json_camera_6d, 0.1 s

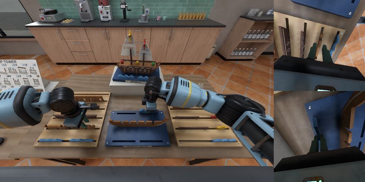R 72 119 576, -1 68 73, 0 73 -68, 7. L -271 173 495, -1 68 73, 0 73 -68, 20. Base. Head 0 47. Camera 546, 0 -68 -73
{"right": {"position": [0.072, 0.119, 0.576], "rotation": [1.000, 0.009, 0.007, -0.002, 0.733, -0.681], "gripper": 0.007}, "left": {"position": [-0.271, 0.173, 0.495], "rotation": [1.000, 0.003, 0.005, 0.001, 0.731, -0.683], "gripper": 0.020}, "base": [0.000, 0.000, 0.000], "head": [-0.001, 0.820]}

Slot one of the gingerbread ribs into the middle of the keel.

{"right": {"position": [0.072, 0.120, 0.577], "rotation": [1.000, 0.009, 0.008, -0.001, 0.733, -0.681], "gripper": 0.000}, "left": {"position": [-0.271, 0.175, 0.497], "rotation": [1.000, 0.004, 0.006, 0.002, 0.731, -0.682], "gripper": 0.020}, "base": [0.000, 0.000, 0.000], "head": [-0.002, 0.820]}
